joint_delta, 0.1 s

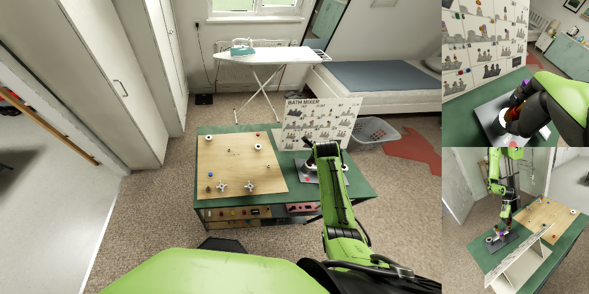R joints 16 28 92 -83 59, 547 -406 116, 10 7 -99, 52 -85 -1, 13, tips 15 27 124, 15 66 125, 7 44 63, -10 43 56. Torso joints 786. Base. Camera 125 6 734, 60 5 -80, 9 -100 0

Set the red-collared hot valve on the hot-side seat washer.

R508505477514502487t501511497i502488497m500500500r500500501 B500500500
